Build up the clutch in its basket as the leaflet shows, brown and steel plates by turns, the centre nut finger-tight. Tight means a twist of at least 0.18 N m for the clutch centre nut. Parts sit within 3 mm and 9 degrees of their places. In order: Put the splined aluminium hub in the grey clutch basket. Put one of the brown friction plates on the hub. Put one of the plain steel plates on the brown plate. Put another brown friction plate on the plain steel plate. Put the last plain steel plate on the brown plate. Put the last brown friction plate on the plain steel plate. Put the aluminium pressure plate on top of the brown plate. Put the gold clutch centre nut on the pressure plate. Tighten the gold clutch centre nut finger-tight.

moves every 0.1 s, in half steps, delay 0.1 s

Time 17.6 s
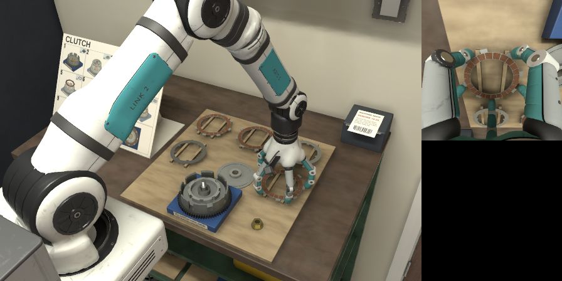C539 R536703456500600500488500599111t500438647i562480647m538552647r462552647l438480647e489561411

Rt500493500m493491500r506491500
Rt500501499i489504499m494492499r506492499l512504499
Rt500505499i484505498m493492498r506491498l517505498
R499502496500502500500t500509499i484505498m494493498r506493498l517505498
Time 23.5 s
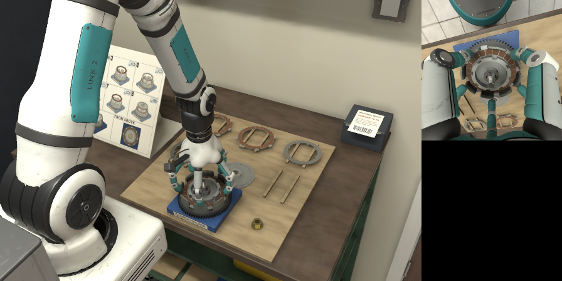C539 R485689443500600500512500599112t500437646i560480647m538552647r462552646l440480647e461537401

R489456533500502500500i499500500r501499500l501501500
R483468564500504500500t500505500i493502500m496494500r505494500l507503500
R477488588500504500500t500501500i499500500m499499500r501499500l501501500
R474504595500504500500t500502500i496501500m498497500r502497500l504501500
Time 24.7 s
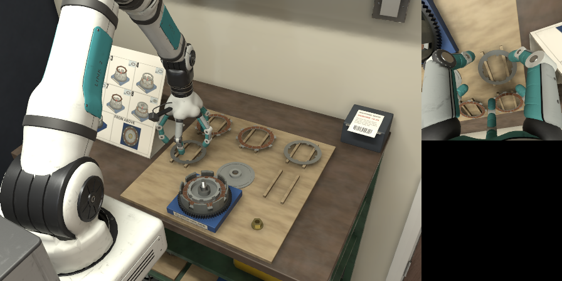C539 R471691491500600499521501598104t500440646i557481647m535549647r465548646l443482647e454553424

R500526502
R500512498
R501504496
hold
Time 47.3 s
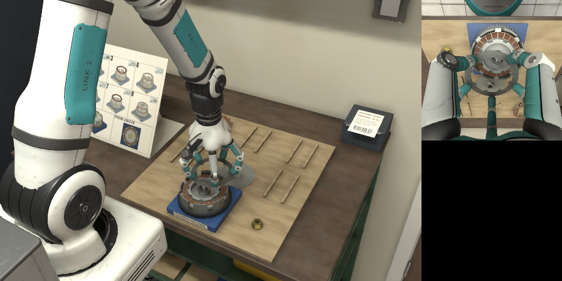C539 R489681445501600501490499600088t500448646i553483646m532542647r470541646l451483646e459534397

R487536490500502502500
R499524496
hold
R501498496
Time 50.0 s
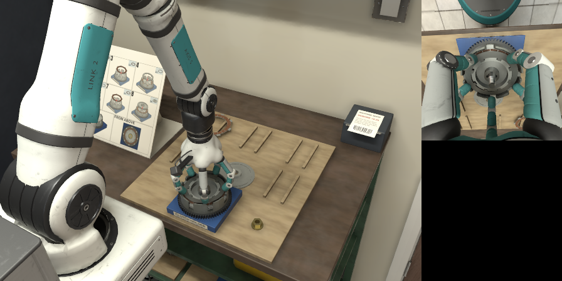C539 R485690443500600500495500600092t500446646i553483647m532543647r469544646l449483646e461537402

Ri500500499m501502500l497499500
hold
Rm501503500
Rl496499500
hold
Rm502503500l496499501
Rt500503500i497501500m498498500r502497500l503501500
R499500496t500505500i495501500m497496500r503496500l504501500
Rr503496500l505502500
Rt500505500i495501500m497496500r503496500l505501500
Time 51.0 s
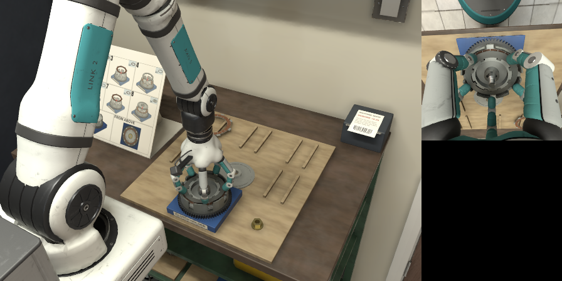C539 R485690443500600500495500600090t500447646i551484646m531543646r469543646l450484646e461537402

Rt500503500i496501500m498497500r502497500l504501500
R499500496t500508499i489504498m493490498r507490498l511504498
R501502496t500501500i499501500m500499500r500499500l501500500
R501502496500502500500r499501501
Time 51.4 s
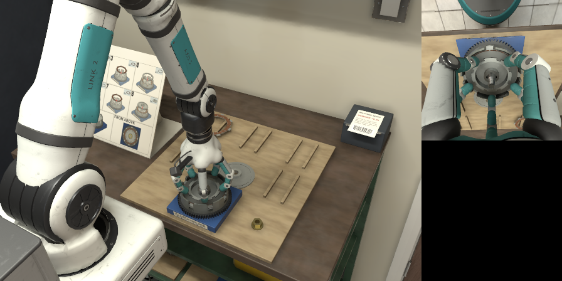C539 R485690442500600500495500600078t500452646i544485646m527537646r473538646l456486646e461537402

Rm503504501l496499501
R499498496
hold
hold
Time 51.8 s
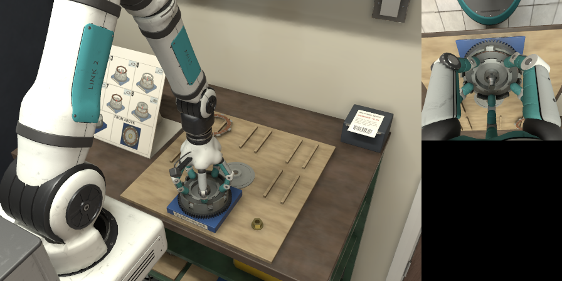C539 R485690442500600500495500600079t500452646i545485646m528538647r472539647l455485646e461537402

hold
hold
R500478498
R499456504t500498500i502499500m501502500r499502499l498499500
R502450527500494500500t500495500i505498500m503505500r497504499l494498500
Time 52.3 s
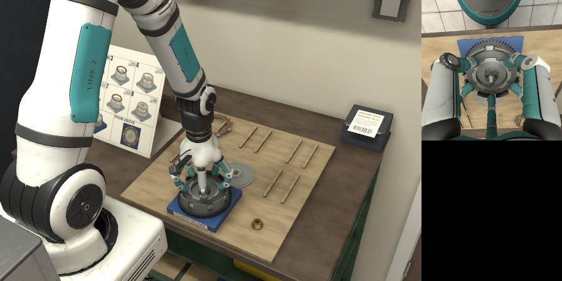C539 R484687443500600500496500600080t500452646i546485646m528539647r472539647l455485646e460536401

R504460555500490500500t500492500i508497500m505507500r495507500l491497500
R506482582500486500500t500490500i510497500m506509500r494509500l489497500
R507502594500482500500t500489500i511496500m507509500r493509500l489496500
R508510596500480500500t500489500i511496500m507510500r493509500l489496500
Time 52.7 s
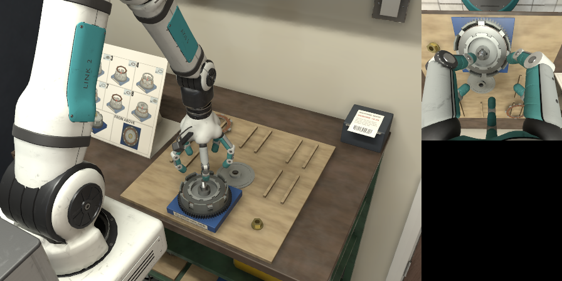C539 R485681456500600500487500599099t500442646i554482646m534546647r466547647l445482647e458536401

R508510596502480500500t500492500i509497500r495507500l492497500
R506510596502478500500t500495500
R506510596502478500500
R506510596502478500500i501500500m501501500
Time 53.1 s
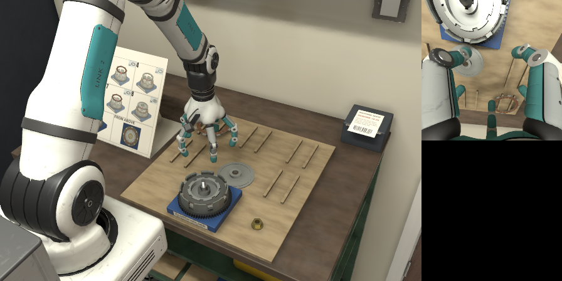C539 R486683475500600499473501596118t500433646i564479646m539554647r461554647l436479647e460544413

R506510596502478500500
R507510594502478500500
R507510594502478500500
R508510596502478500500
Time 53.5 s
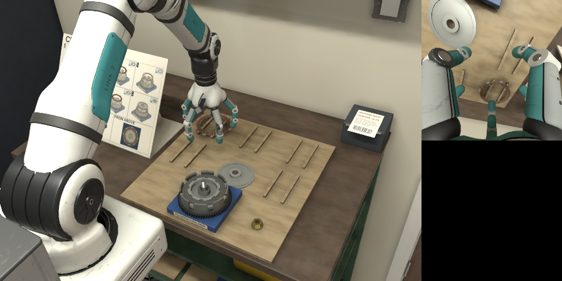C539 R488686500500600499455500590120t500432646i565479646m540555647r460555647l436479647e461556425

R508512596502480498500
R505522590502482498500
R505530578502484500500
R504532553502488500500
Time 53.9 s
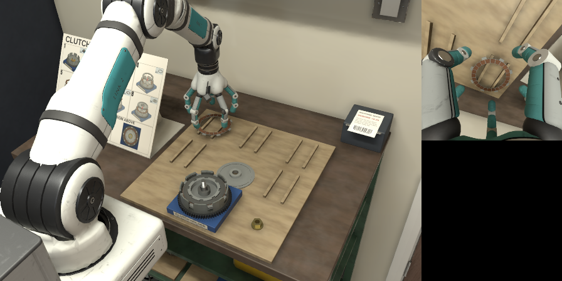C539 R489691520500600499442501582120t500432646i565479646m540555647r460555647l436479647e462573436

R504530527502494500500
R501520508
R500512500
hold
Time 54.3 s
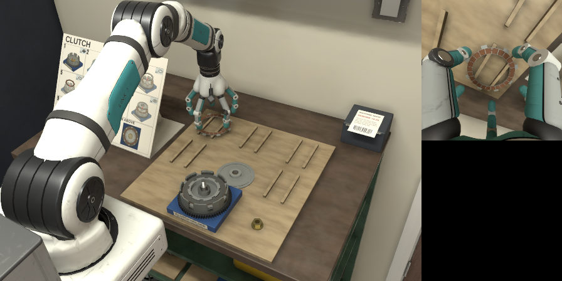C539 R489697526500600499439500579120t500432646i565479646m540555647r460555647l436479647e462585441

hold
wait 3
R501496496
hold
hold
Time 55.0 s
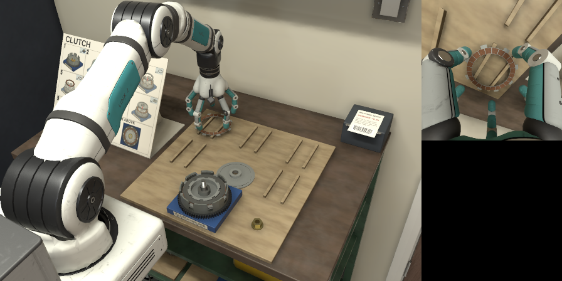C539 R489697526500600500439500579120t500432646i565479646m540555647r460555647l436479647e462585441

R501498496500498500500
hold
hold
R503508496502500500500
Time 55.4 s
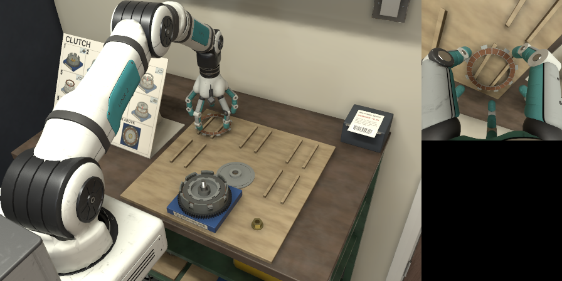C539 R489697526500600500439500579120t500432646i565479646m540555647r460555647l436479647e462585441

R503520494
R503524492
R501520496
R500512498
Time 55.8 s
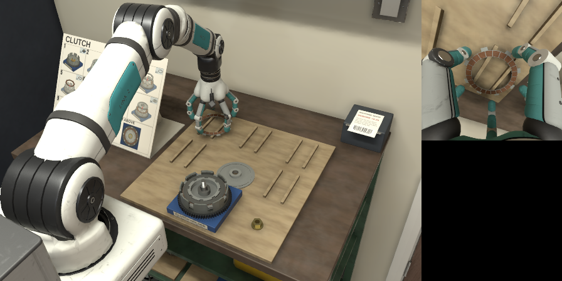C539 R490701526500600500439499579120t500432646i565479646m540555647r460555647l436479647e463587441

R500506498
hold
hold
Rt500503500i498501500m499499500r501498500l502501500
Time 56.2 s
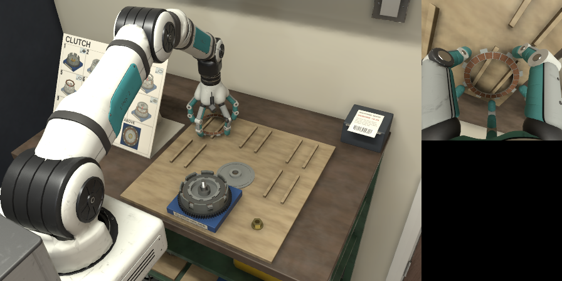C539 R490703526500600500439499579120t500432646i565479646m540555647r460555647l436479647e463589441

Rt500506500i495502500m497496500r503496500l505502500
Rt500509500i492503500m495493500r505493500l508503500
Rt500510500i490503500m494492500r506491500l510503500
Rt500508500i488504500m494491500r507491500l511504500
Rt500505500i489503500m494492500r503496500l510503500
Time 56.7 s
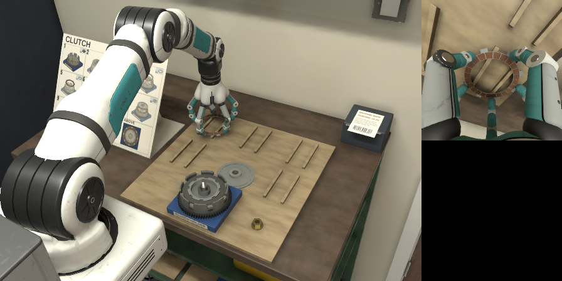C539 R490703526500600501439500579100t500443646i558482646m535548647r466547647l443482647e463588441

Rt500504500i499500500m497496500r503496500l500499500
Rt500504500m497496500r500499500
Ri495502500m497496500r503496500l505501500
Rt500508499i486505499m492489498r509489498l514505499
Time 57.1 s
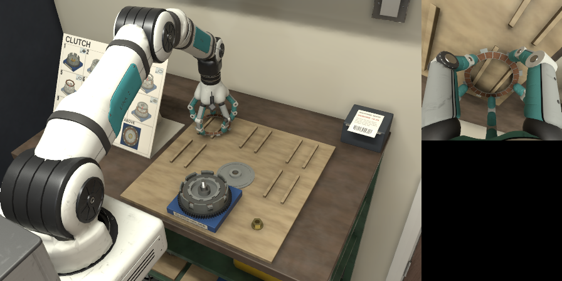C539 R490703526500600501439499579092t500447646i557481647m532544647r468544647l443481647e463588441

Rt500513497i477508496m486482495r514482495l523508496
Rt500515497i475508496m485480495r515480495l525508496
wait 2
R501488496m485480494
R501470494
R501446492
R499432482
